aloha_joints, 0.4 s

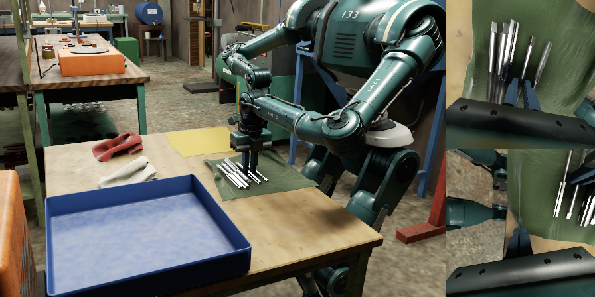R joints 49 51 -85 135 54 -79 -27, 259 -126 47, -1 17 -99, 94 34 5, 2. L joints 52 15 -81 98 53 -93 -11, 367 -2 18, 1 0 -100, -100 0 -1, 13. Torso joints 434. Base. Camera 873 958 518, -37 -85 -37, -92 40 2
[0.902, 0.259, -1.407, 1.704, 0.923, -1.620, -0.197, 0.12, 0.851, 0.888, -1.486, 2.354, 0.944, -1.378, -0.477, 0.02, 0.434, 0.000, 0.000, 0.000]

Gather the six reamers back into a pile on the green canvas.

[0.933, 0.260, -1.377, 1.736, 0.957, -1.667, -0.187, 0.08, 0.851, 0.888, -1.486, 2.354, 0.945, -1.378, -0.478, 0.00, 0.434, 0.000, 0.000, 0.000]
